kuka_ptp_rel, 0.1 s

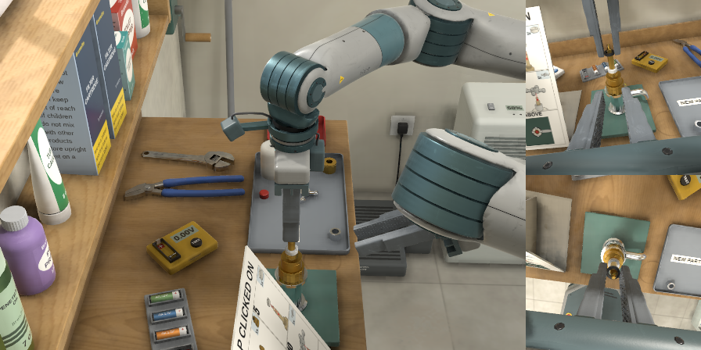R joints 102 2 -88 63 -81 97 -126, 677 62 1031, 0 0 -100, 15 -99 0, 19. L joints 112 6 -118 137 46 -109 142, 566 45 1010, 90 14 -42, 16 -99 0, 26. Torso joints 642. Base. Camera 554 853 1775, 16 -76 -62, -98 -20 -1

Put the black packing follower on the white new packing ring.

R: PTP_REL {A1 -0.18, A2 -0.04, A3 -0.09, A4 -0.08, A5 -0.13, A6 -0.15, A7 -0.07}
R: GRIP(0.2)
